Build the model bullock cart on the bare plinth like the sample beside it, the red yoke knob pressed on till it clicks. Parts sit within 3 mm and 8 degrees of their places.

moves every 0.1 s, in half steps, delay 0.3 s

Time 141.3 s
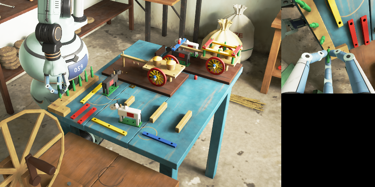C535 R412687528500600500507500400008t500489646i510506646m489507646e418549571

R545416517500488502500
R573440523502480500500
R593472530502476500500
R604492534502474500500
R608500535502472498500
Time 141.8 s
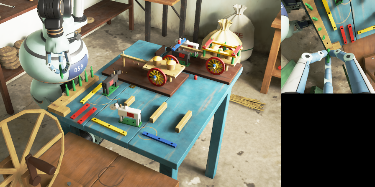C535 R421665531499600500515500401008t500489646i510506646m489507646e418542593

R609502537502472498500
R606502536500472498500
R606502536500472498500
R609502537502472498500
R606502536502474498500
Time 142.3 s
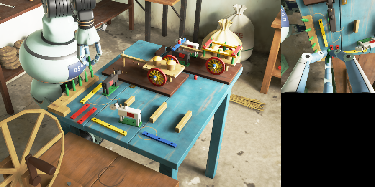C535 R449664540499600499540500408008t500489646i510506646m489507646e420542597

R608502535502472498500
R608502535502472498500
R609504537502472498500
R607504538502472498500
R606502536502472498500
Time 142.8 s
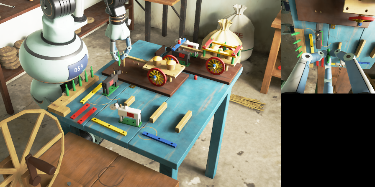C535 R478663550499600499562500421008t500489646i510506646m489507646e429544593

R606502536502472498500
R606502536502472498500
R606502536502472498500
R606502536502472500500
R606504536500472500500
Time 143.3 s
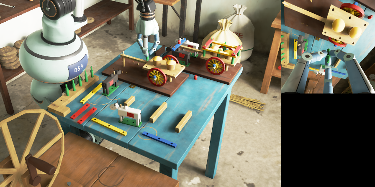C535 R506664559499600500580500440008t500489646i510506646m489507646e443551591

R604506536500474498500
R591520533502478498500
R564544522502484498500
R537550510500490498500
R515536503
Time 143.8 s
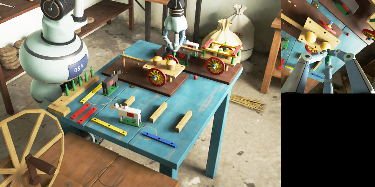C535 R534666568499600500592501461008t500489646i510506646m489507646e461563591

R502520502500498498500t500504498i496497498
R498508500
hold
hold
hold
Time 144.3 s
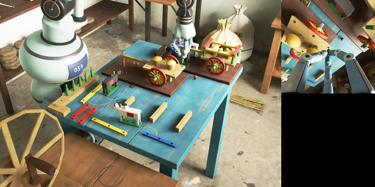C535 R539674570500600500594500466008t500489646i511506646m489507646e467568590

hold
R502508498500500502500
R502514498
R502518500500500502500
R502516500501500504500
R502514500
R500514500
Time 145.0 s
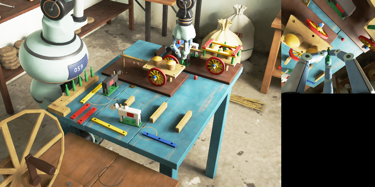C535 R539676570499600500594501466008t500489646i511506646m489507646e468569590

R500512500
R500510500
R500506500
hold
R500500500
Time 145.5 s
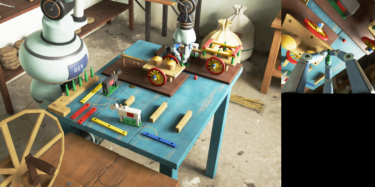C535 R539680570497600500594503466008t500489646i511506646m489507646e470572589

hold
Rt500503499i496498499m503498499
Rt500501500i499499500m501499500
Rt500499500i501500500m499501500
Rt500497500i503502500m497502500
Rt500495499i505503499m496503499
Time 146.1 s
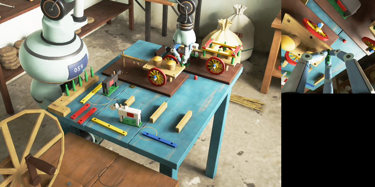C535 R539680570498600500594502466009t500489646i511506647m488507646e470572589

Rt500491500i507504500m493504500
Rt500493500i505503500m496502500
hold
hold
hold
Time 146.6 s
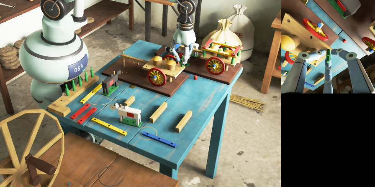C535 R539680570498600500594502466024t500480646i517510647m482510646e470572589

hold
R500498500
hold
R500498500
R500494500
R500482500
R500470500
R500458500
